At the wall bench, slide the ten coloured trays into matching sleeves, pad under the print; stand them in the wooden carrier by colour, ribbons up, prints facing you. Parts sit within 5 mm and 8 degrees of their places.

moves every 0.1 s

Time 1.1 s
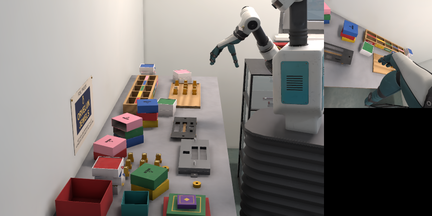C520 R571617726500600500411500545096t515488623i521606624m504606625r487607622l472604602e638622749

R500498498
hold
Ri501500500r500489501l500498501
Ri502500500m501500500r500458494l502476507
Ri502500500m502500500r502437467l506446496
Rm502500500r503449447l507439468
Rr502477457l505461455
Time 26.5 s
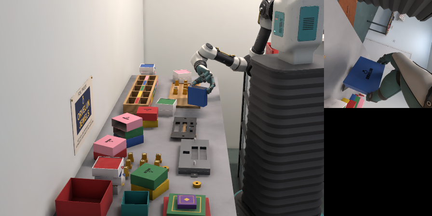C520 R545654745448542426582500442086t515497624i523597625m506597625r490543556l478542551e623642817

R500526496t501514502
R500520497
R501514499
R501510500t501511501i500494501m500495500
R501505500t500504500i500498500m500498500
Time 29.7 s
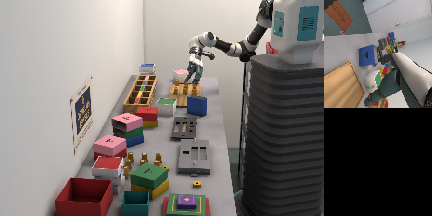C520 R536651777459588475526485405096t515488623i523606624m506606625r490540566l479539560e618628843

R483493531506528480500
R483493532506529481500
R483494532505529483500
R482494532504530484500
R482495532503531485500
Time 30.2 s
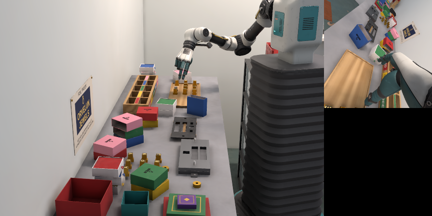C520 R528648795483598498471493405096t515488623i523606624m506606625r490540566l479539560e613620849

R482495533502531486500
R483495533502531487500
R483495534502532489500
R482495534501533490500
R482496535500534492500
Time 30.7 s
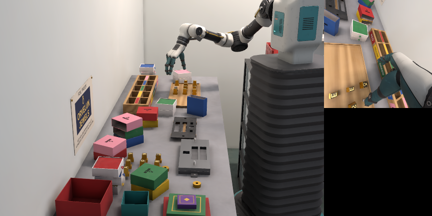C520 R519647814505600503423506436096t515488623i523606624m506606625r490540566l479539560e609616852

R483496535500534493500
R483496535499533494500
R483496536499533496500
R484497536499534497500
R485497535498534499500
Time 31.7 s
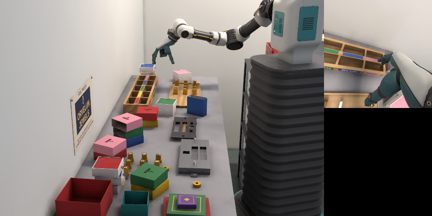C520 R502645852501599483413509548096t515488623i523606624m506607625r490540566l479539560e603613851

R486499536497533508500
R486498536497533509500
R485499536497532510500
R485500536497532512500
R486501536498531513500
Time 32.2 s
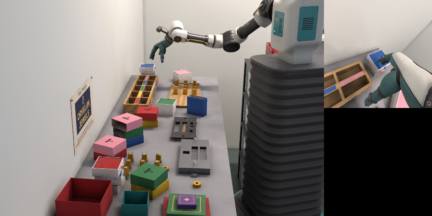C520 R493645871474595484453502588096t515488623i523606624m506607625r490540566l479539560e598615847

R486502536498531514500
R485503536498530516500
R486505533498527516500
R487507530498524515500
R490508522499518512500
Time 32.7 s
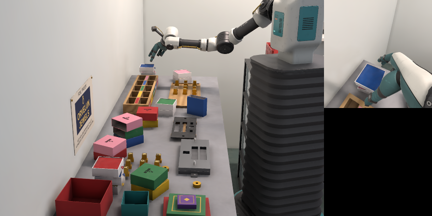C520 R484648890446584500499500600096t515488623i523606624m506607625r490540566l479539560e588615838

R494508513500512509500
R498505505
R501500502500502502500
hold
hold
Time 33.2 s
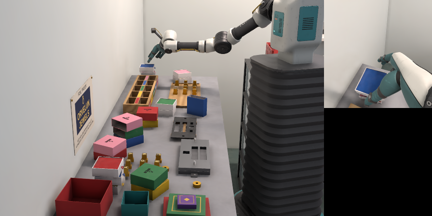C520 R483650893441581504507500600096t515488623i523606624m506607625r490540566l479539560e585614835

hold
hold
hold
R502497499
hold
R503497499
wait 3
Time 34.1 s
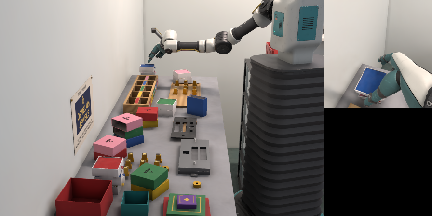C520 R483650893441581504507500600096t515488623i523606624m506607625r490540566l479539560e585614835

R504506500
R506514500501499500500
R506520499
R504519499
R503517499
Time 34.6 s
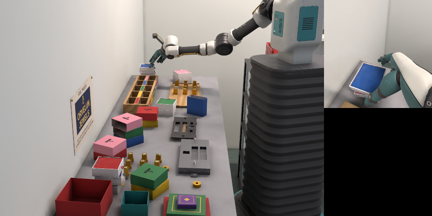C520 R484659893441581504506500600096t515488623i523606624m506607625r490540566l479539560e586616834

R502514499
R501507499
hold
hold
Rt500505501i500492501m500494500
Rt500512501i500491501m500488500
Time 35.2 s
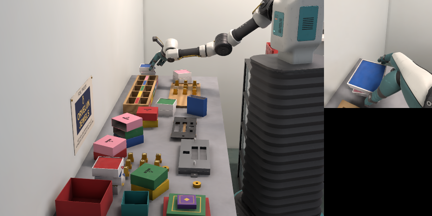C520 R484662893441581504506499600096t515489623i523604625m506605625r490540566l479539560e585616832

Rt500508501i500492501m500488500
Rt500506500i500494500m500495500
Ri500498500
Rt500509501i500497500m500498500r500500498l500500499
Rt501514502i500495501m500495500r500500497l500500497
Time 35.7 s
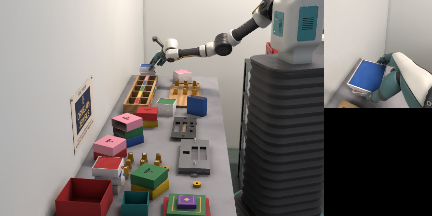C520 R484662893441581504506499600083t515498624i523596625m506596625r490540565l479539559e585616832

Rt501516502i500493501m500493500r500500497l501500497
Rt501516501i500490501m500491500r500500497
Rt500514500r500500497l501501498
Rm500491500l500500498
Rr500500497l500500498
Rt501515501l500500498
Ri499492501m500493500r500501497l500501498
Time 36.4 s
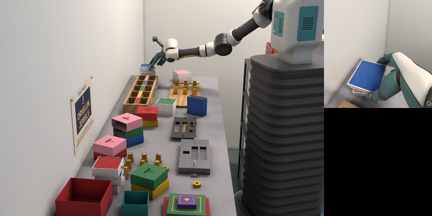C520 R484662893441581504506499600080t515499624i524594625m506594625r490540559l479540554e585616832

R502493499
R502485499r500501498l500501498
R501479495501495497500
R501479489501488493500
R501483482502481489500r500501499l500501499
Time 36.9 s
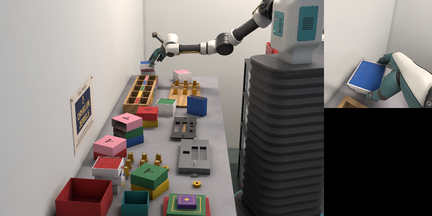C520 R484655890447585499495498600080t515500624i523594625m506594625r490541557l478541552e587616835

R501486475503475486500
R501488471504471486500
R502489468504469487500r499502499
R504491467505468488500
R505491466505467489500
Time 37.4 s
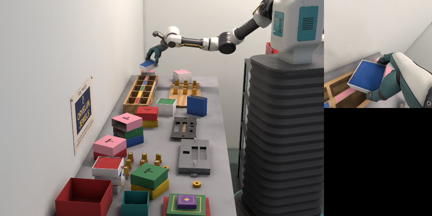C520 R486651874473595485445498583080t515500624i523594625m506594625r490543556l478542551e591616840

R506492466506467490500
R507492466506467491500
R508491466506466493500
R509491466506466495500
R510492467507466496500
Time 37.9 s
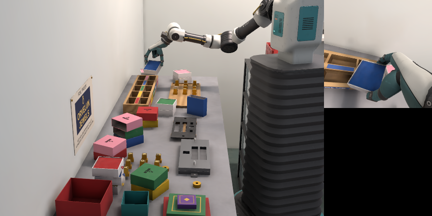C520 R490648856495599487407501537080t515500624i523594625m506594625r490543556l478542551e594615844

R511492467507466497500
R513492467507467498500
R514492467507467499500
R514492467507466500500
R515492468506466501500
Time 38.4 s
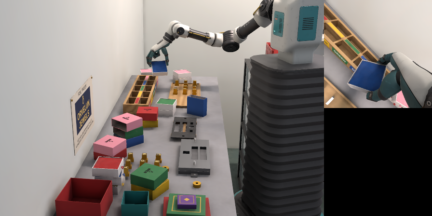C520 R497645840502600500402502478080t515500624i523594625m506594625r490543556l478542551e597614846

R516493469506466502500
R517492469506466503500
R518493469506467504500
R519493469506467505500
R520493470505466505500
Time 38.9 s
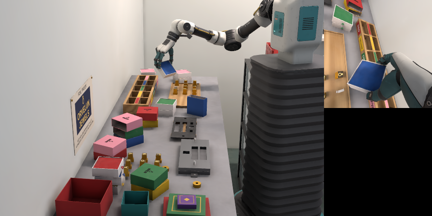C520 R505642825492599510432502426080t515500624i523594625m506594625r490543556l478542551e600614849

R520492470505466506500
R521493470504467507500
R522493470503467507500
R524493471503467508500
R525493471502466509500
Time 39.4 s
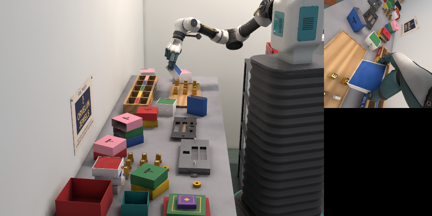C520 R516639809473596507486503401080t515500624i523594625m506594625r490543556l478542551e602613851

R525493472501467509500
R526494472501467509500
R528494472500467509500
R529493472499467510500
R530493474498468510500
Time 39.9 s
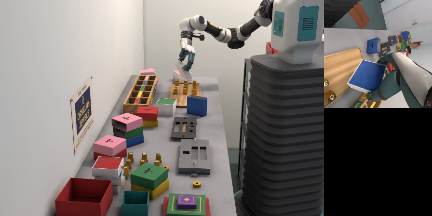C520 R529636794458590486543506410080t515500624i523594625m506594625r490543556l478542551e605612853

R532493475497468510500
R532493476497468510500
R531494478496471509500
R527495481496476507500
R520496486497482505500
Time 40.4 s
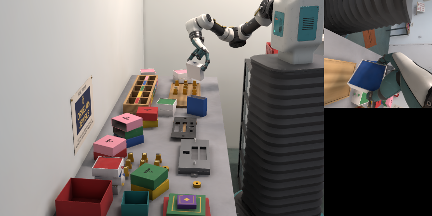C520 R544634783458581459580512441080t515500624i523594625m506594625r490543556l478542551e607611855

R512497491498488503500
R506498496
hold
R500499499
hold
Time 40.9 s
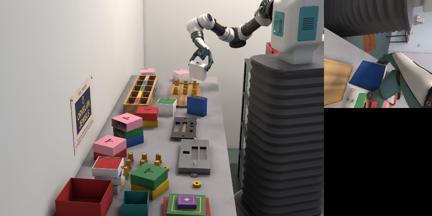C520 R547633781460580455584513447080t515500624i523594625m506594625r490543556l478542551e607611855

hold
B503507500
B507520501
B512535501
B517546501
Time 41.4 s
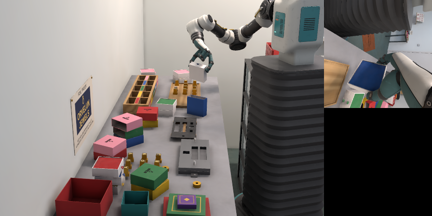C520 R546633772459579455584513447080t515500624i523594625m506594625r490543556l478542551e606612846

B520554500
B520556501
R498500500500500500500 B518552501
B516544501
B512533500
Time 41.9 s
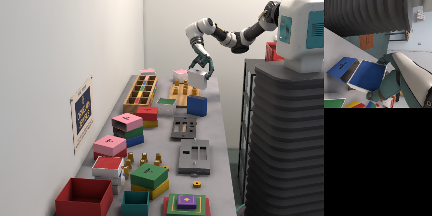C520 R543633741460580455584513447080t515500624i523594625m506594625r490543556l478542551e603611818

B507518500
R502498503
hold
hold
hold
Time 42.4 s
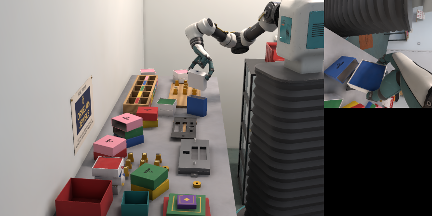C520 R543633740460580455584513447080t515500624i523594625m506594625r490543556l478542551e603610814

hold
hold
hold
hold
hold
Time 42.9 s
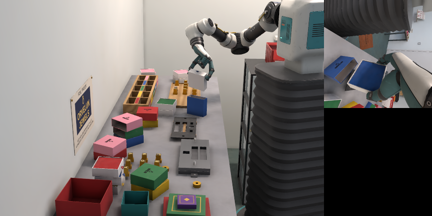C520 R543633739460580455584513447080t515500624i523594625m506594625r490543556l478542551e603611813

hold
R500504500
R499510501499499500500
R499514501
R499514501499499501500
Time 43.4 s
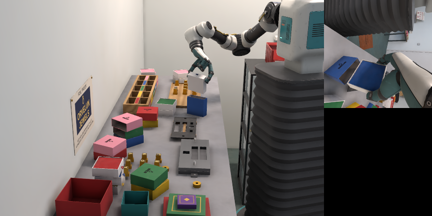C520 R542638740460579454584512448080t515500624i523594625m506594625r490543556l478542551e604613812

R500508500
hold
hold
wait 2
R500499499
R499499499
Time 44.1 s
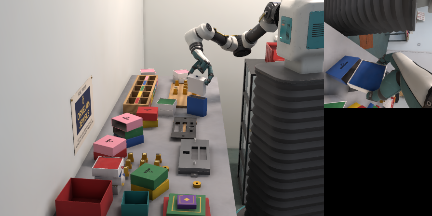C520 R542639740460579453585513448080t515500624i523594625m506594625r490543556l478542551e605614812

hold
R500499498
hold
hold
hold
R501503499500499500500
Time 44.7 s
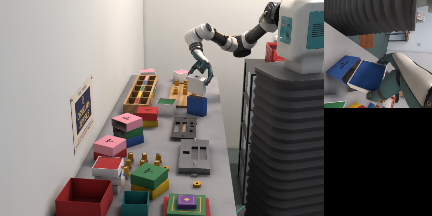C520 R542640740459579453585513448080t515500624i523594625m506594625r490543556l478542551e605614811

R501507499
R501509500499499500500
R501507500
R500504498
R500501495
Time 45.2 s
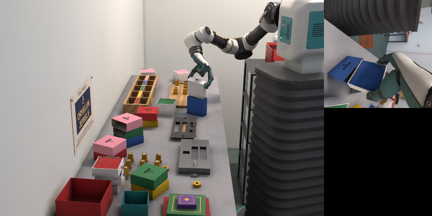C520 R542644740460578452585512449080t515500624i523594625m506594625r490543556l478542551e606617810

R500500493
R500499493
R501499495498500501500
R502499498496500502500
R503501501493500504500
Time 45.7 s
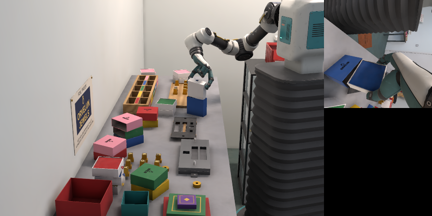C520 R542644738459575449585512449080t515500624i523594625m506594625r490543556l478542551e607618809

R504502503491501505500
R504503505489501505500
R504503505489500505500
R503506504490500503500
R502508503491500501500
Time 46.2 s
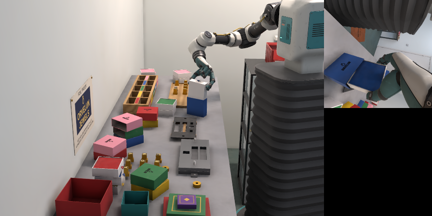C520 R544646740453562437584508446080t515500624i523594625m506594625r490543556l478542551e612605821

R500510505492500499500
R498510507493500498500
R498509507495500497500
R499507505497500497500
R500504502
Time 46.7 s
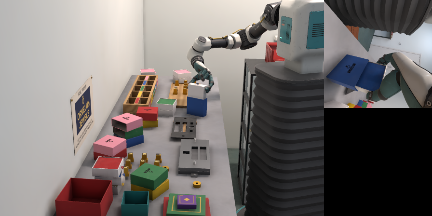C520 R544651743455557431584500445080t515500624i523594625m506594625r490543556l478542551e613606820

hold
R500499499
hold
hold
hold
R500504499
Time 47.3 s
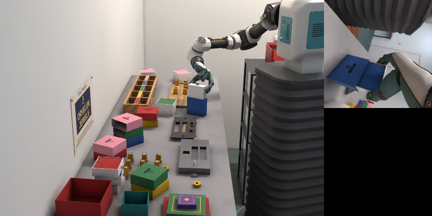C520 R543651743455557431584500445080t515500624i523594625m506594625r490543556l478542551e614607820

R500510499
R501513498
R501511498t500512501i500494501m500494500
R501507499t500504500i500498500m500498500
Rt500499500i500501500m500501500
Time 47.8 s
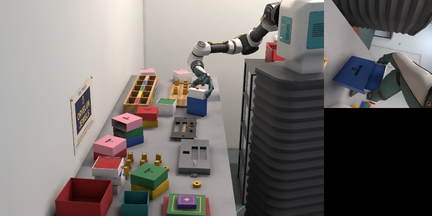C520 R544657743455557431584500446081t515499624i523595625m506595625r490543556l478542551e615613817

Rt500497500i500503500m500503500
Rt500496500i500505500m500505500
Rt500490499i500507500m500511500r500498504l501498503
Rm500509500r500499504l500499503
Ri500505499r500498507l501498505
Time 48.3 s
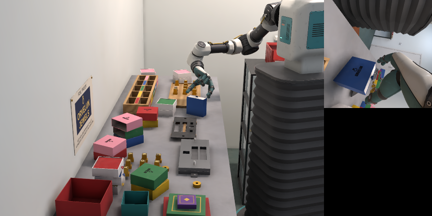C520 R544657743455557431584500446096t515489623i524603625m506605626r490542559l478541553e615613817

Rt500499500r500500504l500499503
Rr500500504l500500502
Rr500500502l500500502
Rr500500502
Rr500500502
Rl501500502
Rr500499501
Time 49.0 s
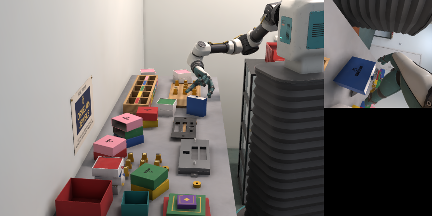C520 R544657743455557431584500446096t515488623i524606624m506606625r490541566l479540559e615612817

hold
Rl500499501
hold
R500494499
R500486499
R500479499501501498500t500511501i500488501m500488500
R502475499503503495500
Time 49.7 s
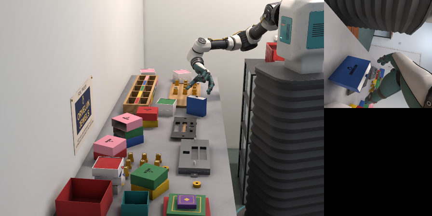C520 R544651743456559432583499445090t515494624i524598626m506600626r490540566l478539560e614608819

R504479499506505491500t500514501i500488500m500489500
R505487498510509486500t500512500i500489500m500488500
R504496497512513483500t500508500i500495500m500493500
R503500496513515483500t500505500m500497500l501500499
R502502496513517483500t500504500i500496500m500496500l501500500
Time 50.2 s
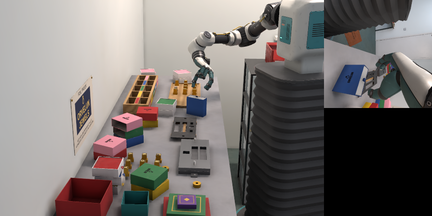C520 R546648743463581454569491428065t515508624i524587625m506588626r490540566l479539559e612603822

R501503496513519483500i500498500m500498500
R500503496512522484500t500509500i500495500m500495499r500500498l500501498
R498502496511524485500t500502500i500499500m500498500r501500500l500501500
R497501496510526485500t500507500i500496500m500495500r500500499l500500499
R496500495509529486500t500496500i501500500m500500501r500500501l500500501
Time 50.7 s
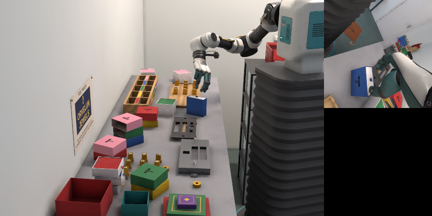C520 R545651743475596485531493405052t515515625i524582626m506582625r490540565l479539559e613615814

R496499495507531487500i500501500m500501500
R495497495506531488500i500501500r500500501
R495497495504532489500t500498500
R495497494502532490500
R495497495500532491500
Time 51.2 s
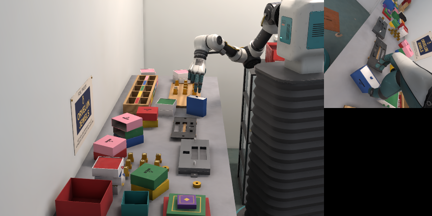C520 R543650742492600501474499403058t515510625i524583626m506584625r490540566l478539559e616627803

R494497495499530493500
R495499496499524495500
R497503497499518496500
R498503498499511498500
R500502499
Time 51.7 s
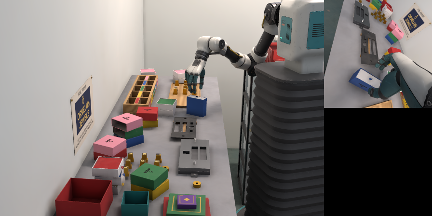C520 R542651741500600500443500418059t515510625i524583626m506584625r490540566l478539559e619635793

R500500499
hold
hold
R500507498500499500500
R500514498t500505500i500498500m500497500
R501519498501499500500t500503500i500497500
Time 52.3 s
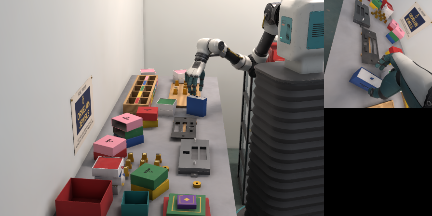C520 R542654741500600500444500417057t515511625i524583626m506583625r490540566l478539559e620636791

R501518498501499500500t500505500
R500517498t500500499i500499500
R500514499t500499500
R501508499t500499500
hold
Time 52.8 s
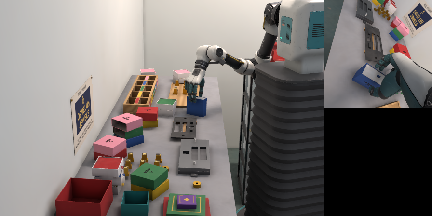C520 R542662741500600501444501417053t515513624i524580626m506581625r490540566l478539559e624639786

R500499499
Rt500506500i500494500m500494500
Rt500512500i500488500m500488500
Rt500512500i500488500m500488500
Rt500504499i500498499m500498499
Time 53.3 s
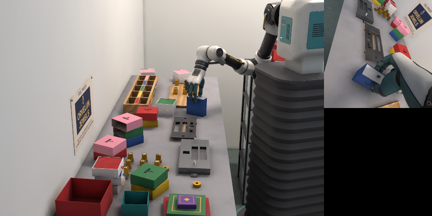C520 R542663741500600501445501417033t515522625i524570626m506571626r490540566l478539559e624639786

Rt501508498i499497499m500497498r500501498l501500498
Rt501514497i499494499m500495498r500500497
Ri499493499l501500497
Ri499492499m500493499r500500497
Rt501513497i499492498m500492498r500500497l500500498
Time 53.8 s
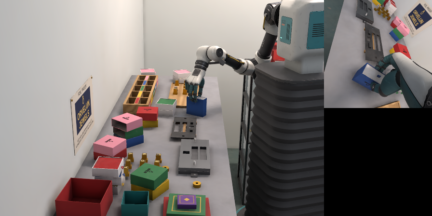C520 R542663741500600501444501417031t515524624i523570626m507571625r490540562l479539556e624639786

Rr500500497l500500498
Rr500500497l500500498
hold
R500494499m499493498r500501497l500501498
R500486499
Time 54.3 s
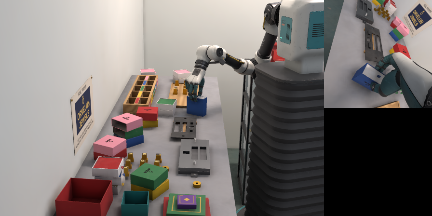C520 R542661741500600501445501417031t515524624i523570625m506570625r490541558l479540553e624639787

R496480505500502500500
R490477515500505499500r499501499l500501498
R482478527501509499500
R475479538502512500500
R471481545502515500500t500513497r500501499
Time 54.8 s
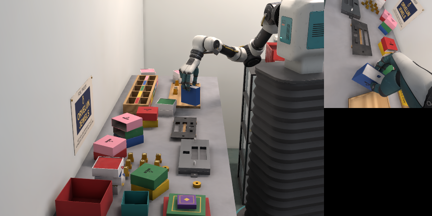C520 R533651754501600502433502425031t515524624i523570625m506570625r490542557l478541551e616625805

R470483547501516500500
R469485548501517501500
R469487549502517502500
R469488548502517502500
R469490548501517503500
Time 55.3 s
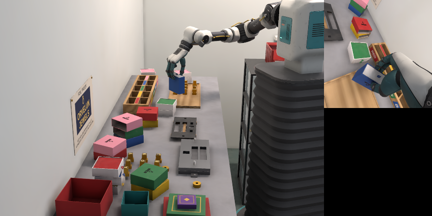C520 R517645780501600504414502449031t515524624i523570625m506570625r490542556l478541551e611599824

R469490550501518504500
R469491550501518504500
R469492550501518505500
R469494549501518505500
R469495549502518506500
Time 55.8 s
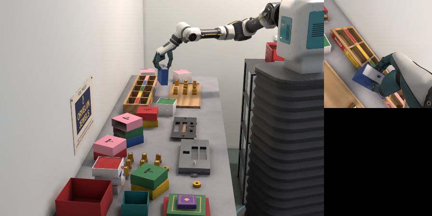C520 R500641807494600505402495479031t515524624i523570625m506570625r490542556l478541551e607596824

R470498548501518507500
R472500546501517507500
R474503543501516507500
R479507533501512506500
R486510522501508504500
